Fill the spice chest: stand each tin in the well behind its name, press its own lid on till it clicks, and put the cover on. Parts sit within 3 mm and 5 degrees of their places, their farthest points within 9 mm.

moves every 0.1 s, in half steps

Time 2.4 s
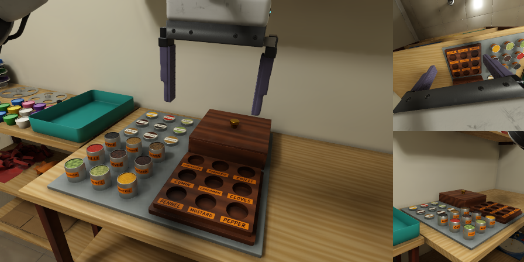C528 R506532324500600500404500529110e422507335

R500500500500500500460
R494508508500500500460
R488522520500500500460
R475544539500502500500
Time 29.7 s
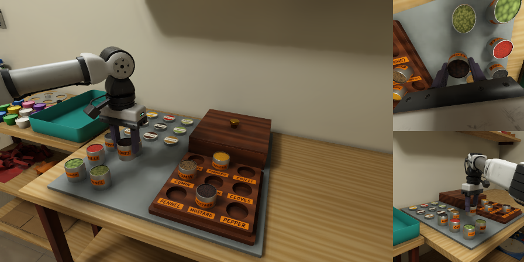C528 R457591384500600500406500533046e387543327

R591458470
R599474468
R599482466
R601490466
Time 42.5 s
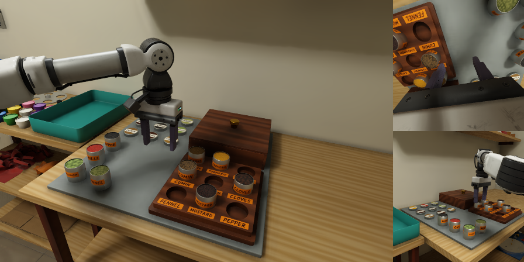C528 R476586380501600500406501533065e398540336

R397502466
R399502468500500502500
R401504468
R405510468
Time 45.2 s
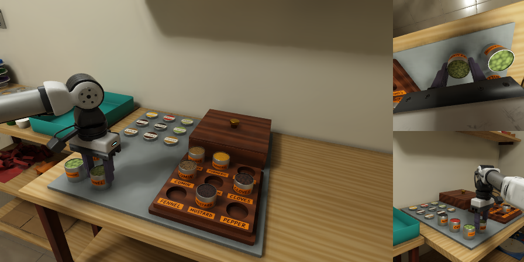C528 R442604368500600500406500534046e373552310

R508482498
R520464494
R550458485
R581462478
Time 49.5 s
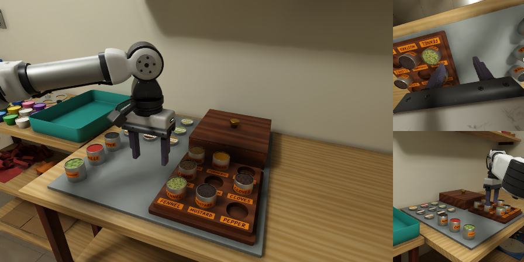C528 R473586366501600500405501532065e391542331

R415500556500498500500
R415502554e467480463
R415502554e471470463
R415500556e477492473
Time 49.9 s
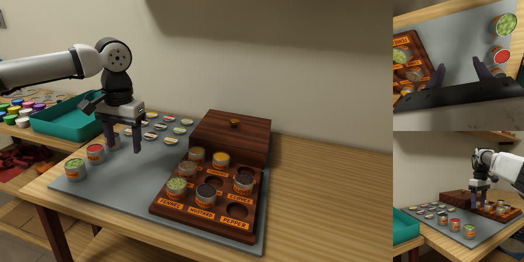C528 R456586376501600500405501531065e384539323

R415502556500498500500e482504482
R415506556e484506484
R419508554502498500500e488508488
R435520543502498502500e492516494
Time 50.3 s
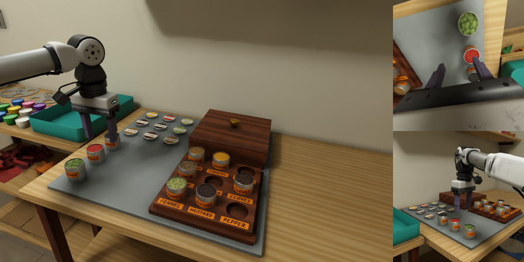C528 R435587390501600500405501530065e380541319

R455534529500498502500
R480538514500498500500
R494532504502498500500
R500518500
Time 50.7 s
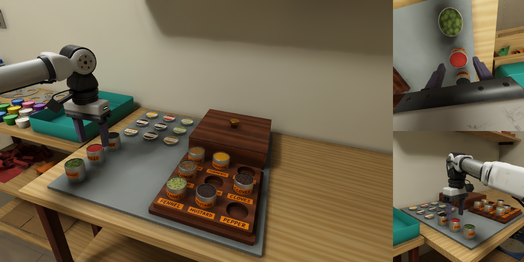C528 R429595394501600500404501529065e379545319

hold
hold
hold
R500506498500506500500
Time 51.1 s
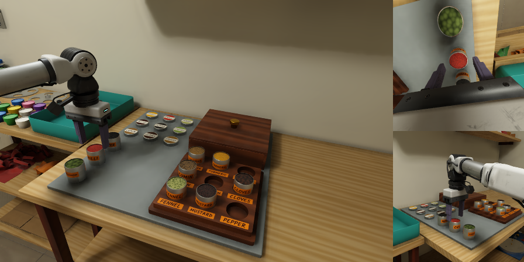C528 R429595393500600500404500529065e379546319

R500514498500510500500
R500528498
R500536500500502500500
R500532500
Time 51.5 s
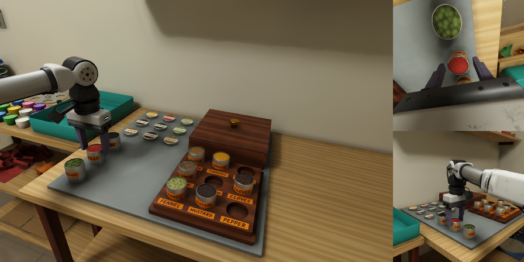C528 R429602393500600500406500533065e379548319

R500522500
R500512500
hold
hold
R500498500500500500464
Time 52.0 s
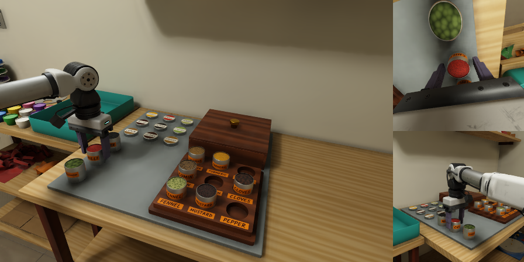C528 R429604393500600500406500533065e378550319

hold
R500500500
hold
hold
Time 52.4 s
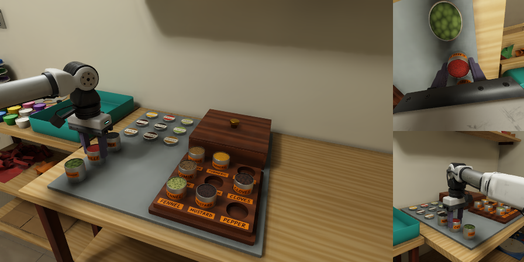C528 R429604393500600500406500533046e378550319

hold
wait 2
R504480498
R514458496
R538438493
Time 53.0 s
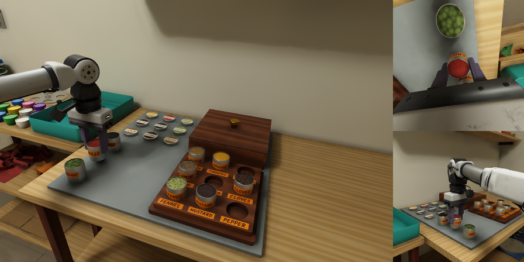C528 R431598393500600500406500533046e379548319

R564430489
R586438486
R598456484
R604470484
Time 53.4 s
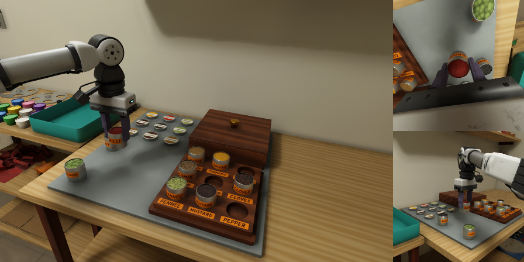C528 R451586390500600500406500533046e386540326

R606478482
R608486482
R608490482
R608494482
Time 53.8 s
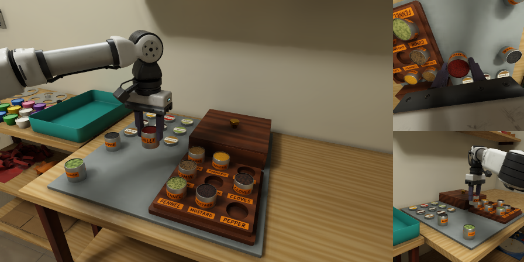C528 R471583387500600500406500533046e399537335

R608496482
R610498483
R610500483
R608500482
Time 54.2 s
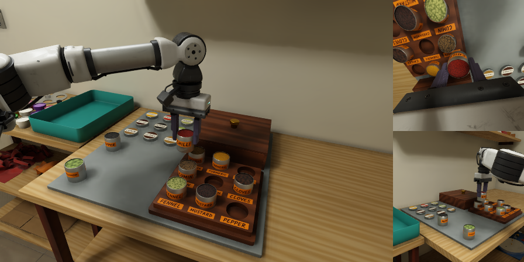C528 R496583384500600500406500533046e415535344

R608500482
R610500483
R610500483
R608500482500500500500
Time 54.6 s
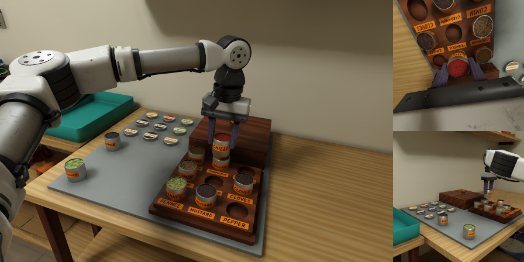C528 R523583380500600500406500533046e435534350

R602506482
R582534486
R556558491
R528558497
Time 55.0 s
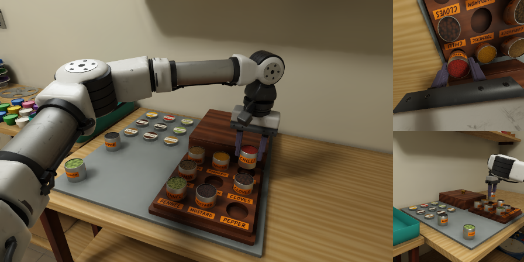C528 R539591377500600500406500533046e452538352

R510542498
R502520498
R500506500
hold
hold
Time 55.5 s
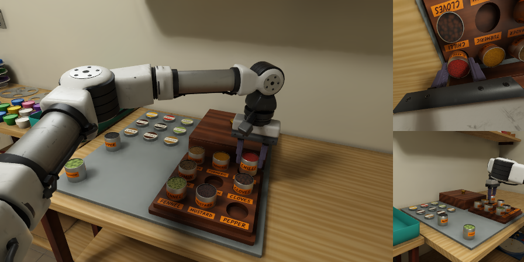C528 R539595377500600500406500533046e453540352

hold
R498500502
R496504506
R498508506
R500510502
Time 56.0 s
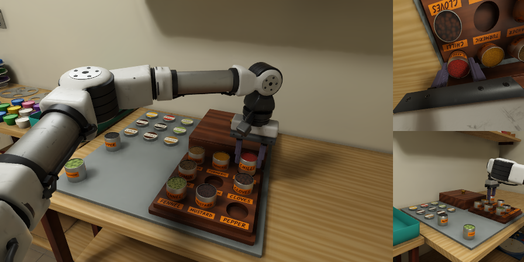C528 R539596378500600500406500533046e452541352

R500510500
R500512500
R500512500
R500510498
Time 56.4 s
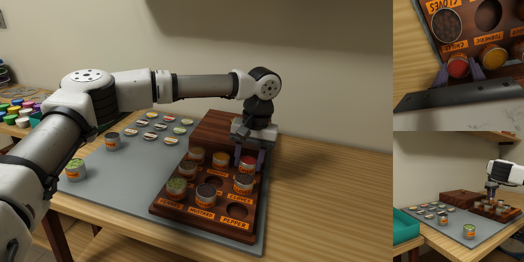C528 R539599378500600500406500533046e452542352

R500510500
R500508500
R500504500
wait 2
R500504500500500500519
hold
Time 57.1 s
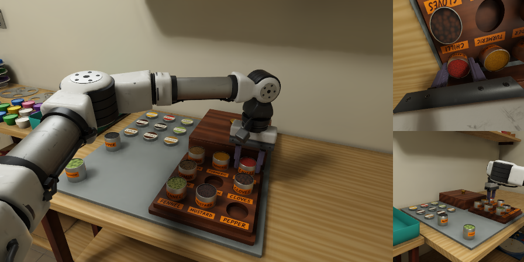C528 R539600378501600500406500533046e452543352

hold
hold
hold
hold
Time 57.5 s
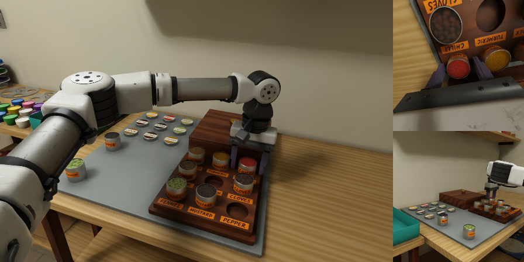C528 R539601378500600500406500533065e452543352

hold
hold
R500480500
R496456500
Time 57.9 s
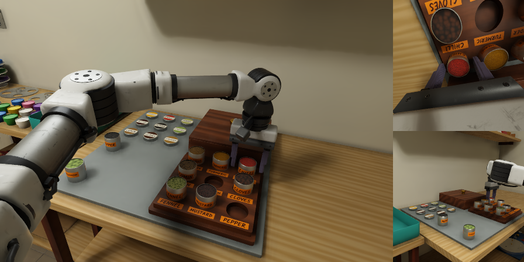C528 R539598378500600500406500533065e452542352

R486428500
R470416499
R442436499
R414466498
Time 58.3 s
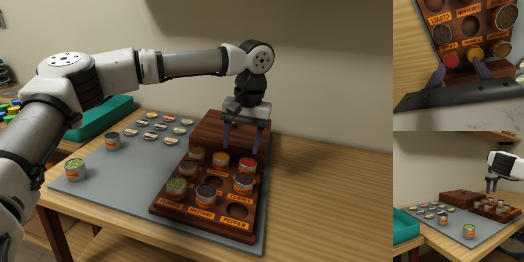C528 R529583378501600501406500533065e446535351

R398488500
R394496500
R394500498
R392502498
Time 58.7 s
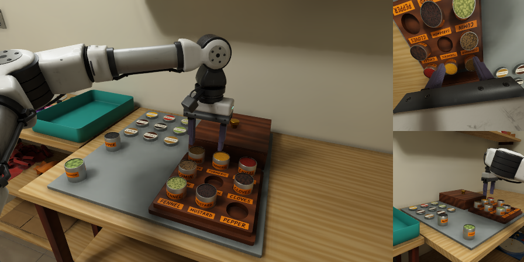C528 R506582377501600501406501533065e424534347

R392500500
R392500500
R392500498
R394500498
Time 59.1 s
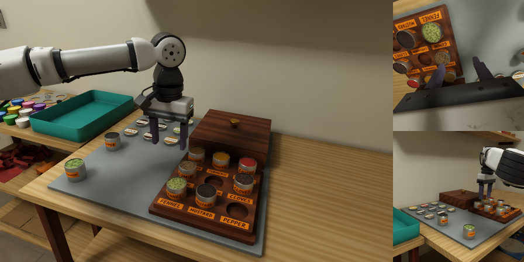C528 R482582376501600500406501533065e404535338

R394500500
R392500500
R392500500
R392500498
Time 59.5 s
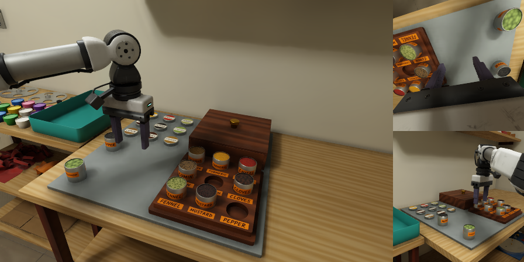C528 R459582376501600500406501533065e387538326

R394500498
R394502500
R394508500
R396518498
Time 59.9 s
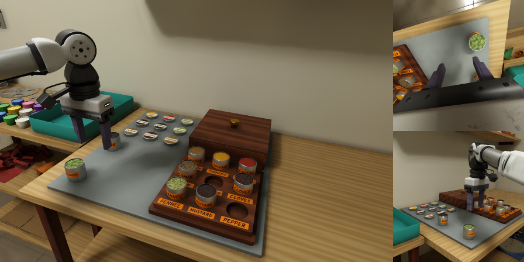C528 R436584375501600500406501533065e375541312

R410536498
R428552500
R458550501
R482538500
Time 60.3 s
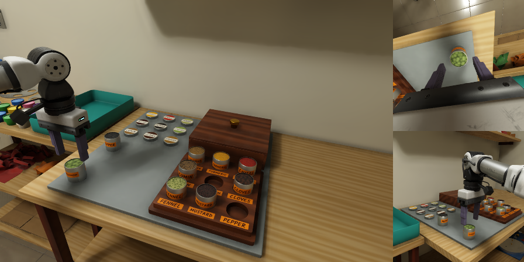C528 R423592374501600500406501533065e369547303

R496520500
hold
hold
hold
R502520500
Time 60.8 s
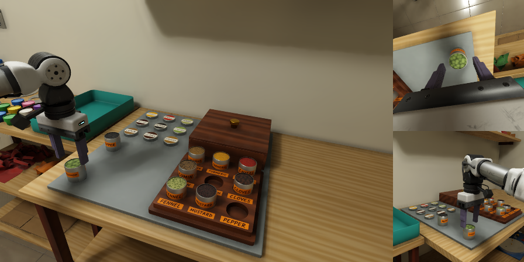C528 R422595374500600500406500533065e369549303

R502540500
R502542500
R500534500
R500520500
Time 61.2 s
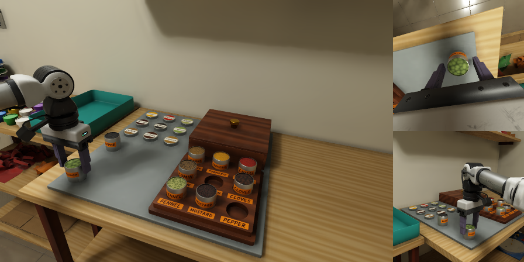C528 R423603374500600500406500533065e368553303

R500506500
hold
R500498500500500500464
hold
hold
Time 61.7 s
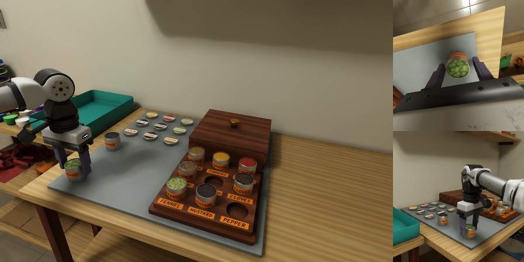C528 R423604374500600500406500533058e368553303

hold
hold
hold
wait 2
R504480500
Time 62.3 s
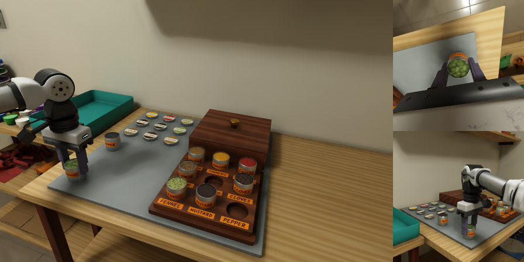C528 R423604374500600500406500533046e368553303

R510458498
R532438495
R556430493
R578438492
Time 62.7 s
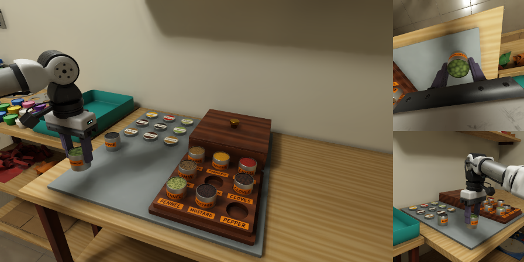C528 R428594374500600500406500533046e371546306

R592452492
R600468490
R602478490
R604486490
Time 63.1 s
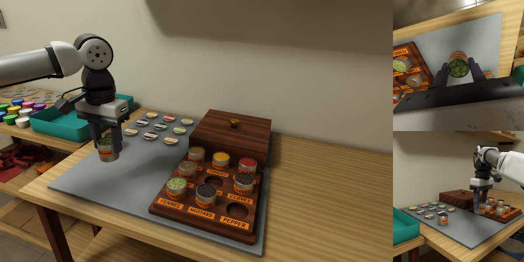C528 R451584372500600500406500533046e380540318

R606490488
R606496488
R606498490
R606500490
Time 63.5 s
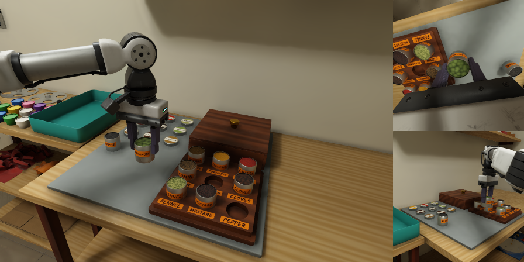C528 R474583370500600500406500533046e393537331

R604500488
R604500488
R606500490
R604502490
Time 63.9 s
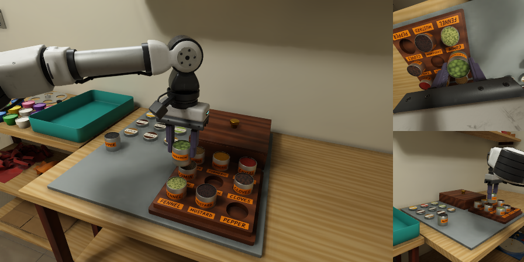C528 R497583368500600500406500533046e411534342

R598510490
R576534492
R550558495500500500500
R524556499
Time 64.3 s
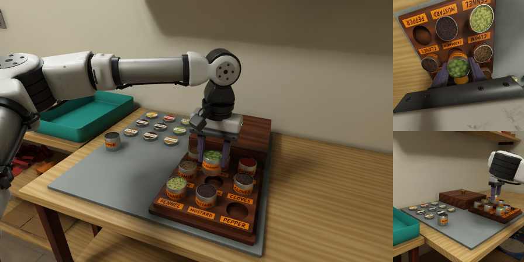C528 R514590367500600500406500533046e426537348

R508538500
R500520500
hold
hold
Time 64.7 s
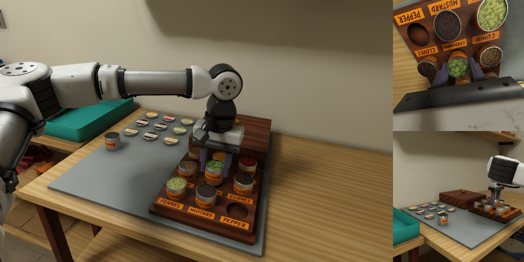C528 R515595367500600500406500533046e427539349

R500498500
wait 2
R500500498
R500502498
R502506498
R502510498
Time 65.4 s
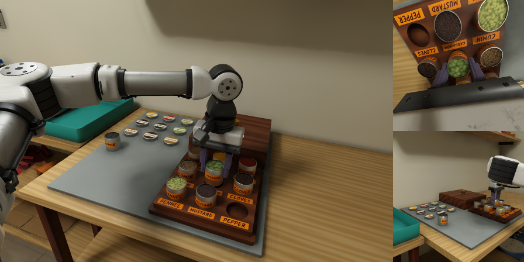C528 R515596367500600500406500533046e427540349

R500510500
R500510500
R500512500
R500512500
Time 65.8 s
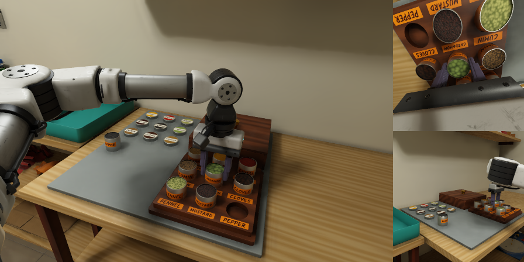C528 R515598366500600500406500533046e427541349

R500512500
R500510500
hold
hold
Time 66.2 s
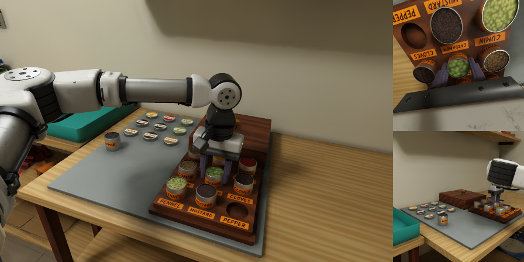C528 R515600366500600500406500533046e427542349

R500500500500500500519
hold
hold
hold
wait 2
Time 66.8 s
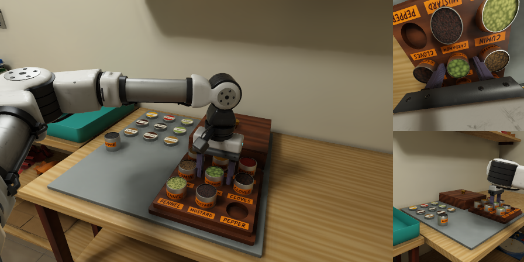C528 R515600366500600500406500533065e427542349

hold
hold
R500480500
R498458500
R488436506500498500500
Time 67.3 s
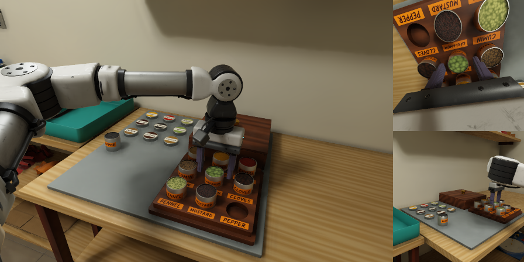C528 R515594367500600500406500533065e427540349

R474426515
R447444531500496500500
R425474546500496500500
R413494554500496500500
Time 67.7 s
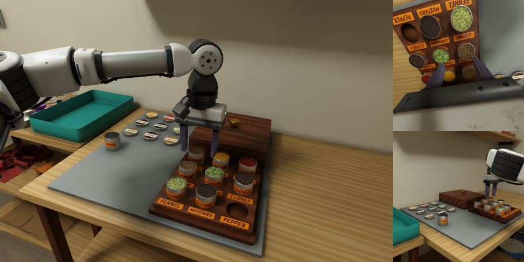C528 R502584374500600500405500530065e419535345

R409500554500496500500
R409500554500496500500
R409500556500496500500
R409502556500496500500
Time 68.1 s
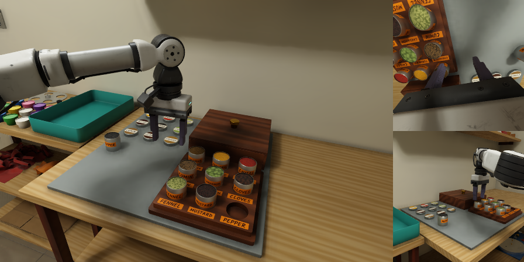C528 R482584386501600500404501528065e406537340

R409502554500496502500
R409502554500494502500
R411502554
R411502554500496500500
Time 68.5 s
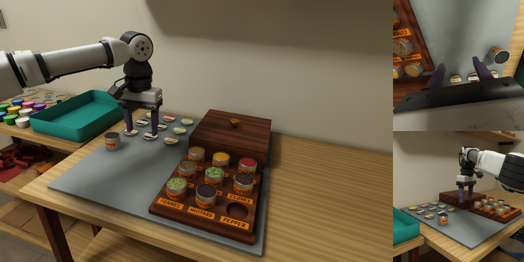C528 R462585397500600500403500525065e398538335

R411504556500496500500
R409508556502496500500
R411514554502496500500
R423526546500496500500
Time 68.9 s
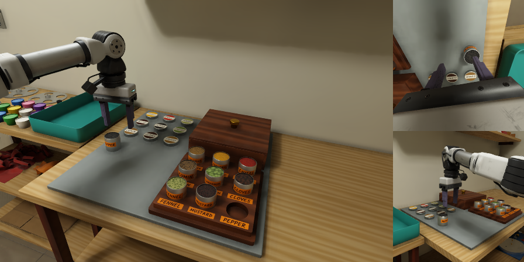C528 R444587407501600500402501522065e394540333

R439536539500496500500
R465538523502494502500
R488534508
R500520500500498500500
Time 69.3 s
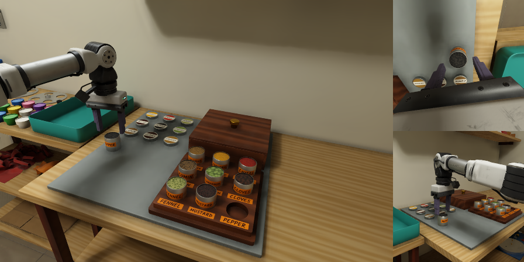C528 R435595413500600500402500519065e394544333

hold
hold
hold
hold
R500520498
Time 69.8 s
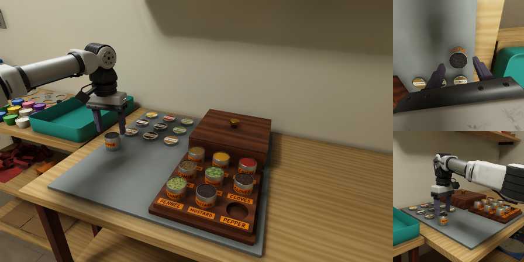C528 R435595413500600500402500518065e394545333

R500540496
R498544498
R498534500
R500518500
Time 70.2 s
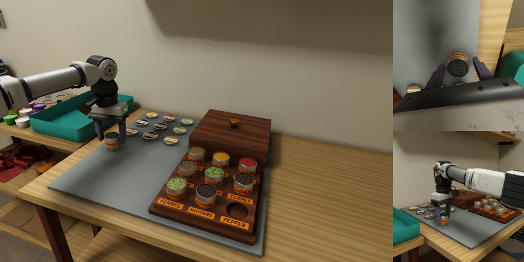C528 R435604412500600500402500518065e393549333

hold
hold
R500500500500500500465
hold
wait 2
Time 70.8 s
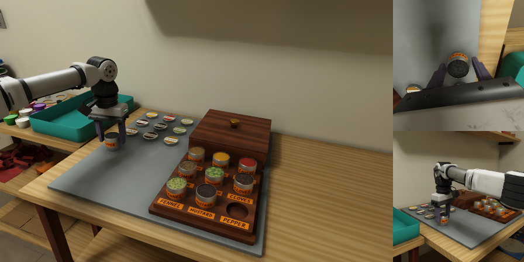C528 R435604412500600500402500518054e393549333

hold
hold
hold
hold
R504478496
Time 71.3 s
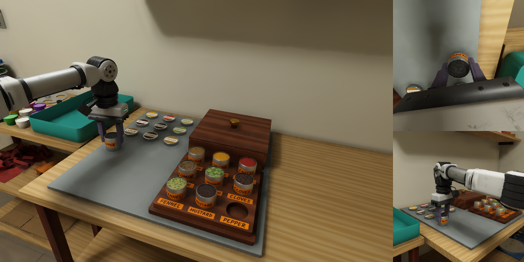C528 R435604412500600500402500518046e393549333

R512454490
R533436475
R553432457
R569440444
